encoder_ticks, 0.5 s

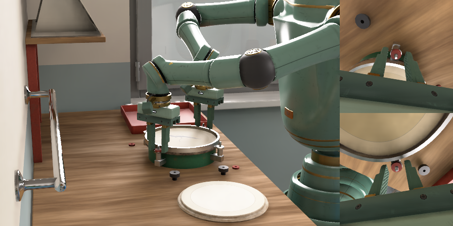R joints 98 28 -111 117 -129 85 22, 398 -92 67, 0 0 -100, 70 -71 0, 32. L joints 86 16 -88 69 107 -99 -51, 580 84 68, 1 0 -100, 71 -71 1, 32. Torso joints 255. Base. Camera 877 1514 583, -22 -94 -28, -97 22 0
3158,2365,787,3378,585,3019,2302,32,3024,2227,1045,2835,3263,924,1471,32,255,0,0,2048

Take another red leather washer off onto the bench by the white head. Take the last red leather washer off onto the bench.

3157,2365,787,3377,585,3018,2302,11,3025,2228,1045,2837,3263,923,1473,10,255,0,0,2048
